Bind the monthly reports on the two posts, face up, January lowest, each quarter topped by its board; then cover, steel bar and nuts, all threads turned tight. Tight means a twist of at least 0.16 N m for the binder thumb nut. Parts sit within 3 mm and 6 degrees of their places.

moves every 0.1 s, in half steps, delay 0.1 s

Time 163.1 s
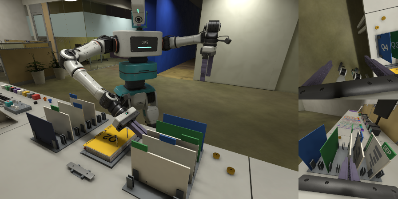C522 R500605384575553460453500412004e396529446 L576556469500600500448500415128e595502540

R500460500
R502424499499500498500
R503406496496500491500
R506406495493500486500
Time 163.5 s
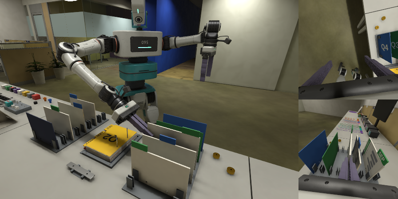C522 R500595384575552460453500412004e395521445 L576556469500600500448500415128e595502540

R509412491494502478500
R510418489499506474500
R506428488503508470500
R504432489504510467500
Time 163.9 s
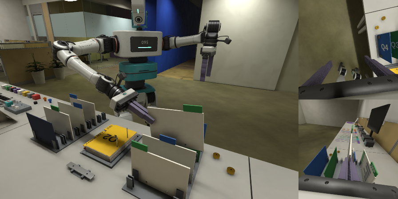C522 R502576382581539457451506413004e389519447 L576556469500600500448500415128e595502540

R496442491506514466500
R491446495509516467500
R486452504509518467500
R481458511509518467500
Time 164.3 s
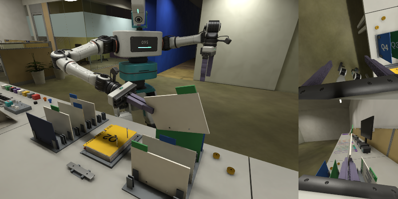C522 R500564381583522449445524420004e383530452 L576556469500600500448500415128e595502540

R475466523511520468500
R471472532512520470500
R469480541510520471500
R463490548513522472500
